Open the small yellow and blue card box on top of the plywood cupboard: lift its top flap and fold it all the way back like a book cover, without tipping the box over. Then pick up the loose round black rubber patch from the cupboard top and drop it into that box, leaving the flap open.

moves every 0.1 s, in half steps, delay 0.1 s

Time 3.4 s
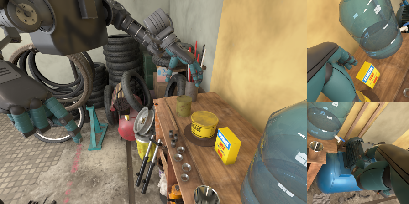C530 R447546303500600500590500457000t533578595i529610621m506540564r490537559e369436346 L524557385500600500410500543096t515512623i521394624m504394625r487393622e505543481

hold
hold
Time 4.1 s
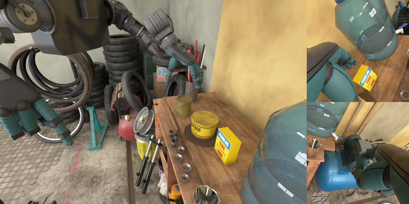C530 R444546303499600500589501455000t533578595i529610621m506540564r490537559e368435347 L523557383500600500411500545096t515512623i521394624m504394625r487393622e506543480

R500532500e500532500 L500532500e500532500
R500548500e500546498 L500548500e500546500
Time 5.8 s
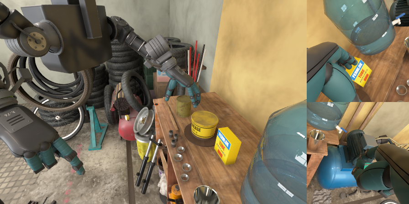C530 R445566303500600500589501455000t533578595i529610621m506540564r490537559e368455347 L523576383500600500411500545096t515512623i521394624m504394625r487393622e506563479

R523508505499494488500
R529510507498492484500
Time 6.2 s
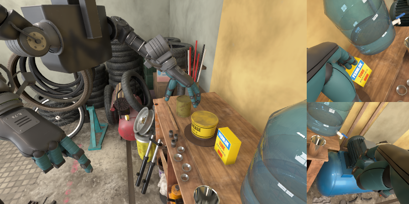C530 R449568304506600500591494458000t533578595i529610621m506540564r490537559e366459343 L523577383500600500411500545096t515512623i521394624m504394625r487393622e506563479

R548514513493492477500e475558459
R550516512491492475500
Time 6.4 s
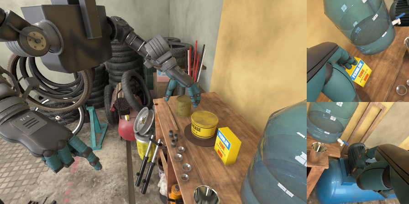C530 R455569305516599498591485463000t533578595i529610621m506540564r490537559e362466338 L523577383500600500411500545096t515512623i521394624m504394625r487393622e506563479

R553518510491494475500e468586449
R554520512489496477500e474590451
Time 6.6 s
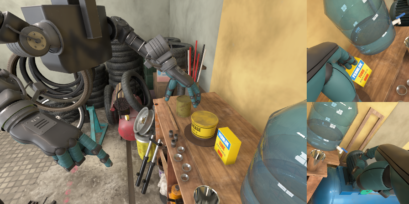C530 R459570306522597497591478465000t533578595i529610621m506540564r490537559e360470335 L523577383500600500411500545096t515512623i521394624m504394625r487393622e507563479

R552520514488500481500e481594456
R550526516488502485500e485602457
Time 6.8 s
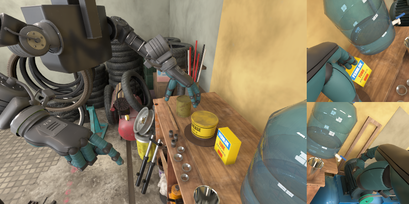C530 R465572307530595494589470467000t533578595i529610621m506540564r490537559e358479330 L523576383500600500411500545096t515512623i521394624m504394625r487393622e506563479

R547530521491502489500e492608463
R545532525491502495500e498608468
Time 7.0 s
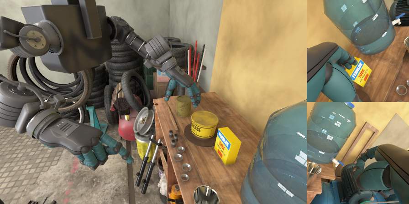C530 R470575308535593490587464468000t533578595i529610621m506540564r490537559e356489326 L523577383500600500411500545096t515512623i521394624m504394625r487393622e506563479

R542536533492500501500e505610473
R539536540494498505500e510608479
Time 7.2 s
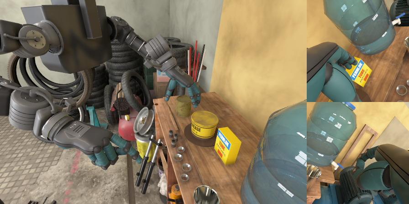C530 R475578311537592487586461468000t533578595i529610621m506540564r490537559e356500323 L523577383500600500411500545096t515512623i521394624m504394625r487393622e507563479

R535534544497494506500
R532534549497492508500
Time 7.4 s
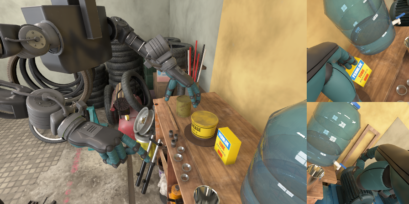C530 R479582314536592485587461469000t533578595i529610621m506540564r490537559e357511320 L523576383500600500411500545096t515512623i521394624m504394625r487393622e507563479

R528532551499490512500
R526526553499490512500
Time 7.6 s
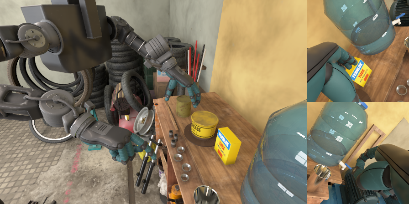C530 R482585319534593486589464472000t533578595i529610621m506540564r490537559e359520319 L523577383500600500411500545096t515512623i521394624m504394625r487393622e506563479

R522522550499488510500
R517518544501488508500
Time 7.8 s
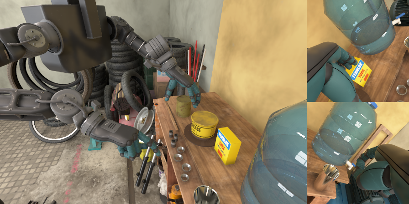C530 R484588325530595487591468475000t533578595i529610621m506540564r490537559e361528319 L523577383500600500411500545096t515512623i521394624m504394625r487393622e506563479

R512514537501490508500
R509508527501492506500
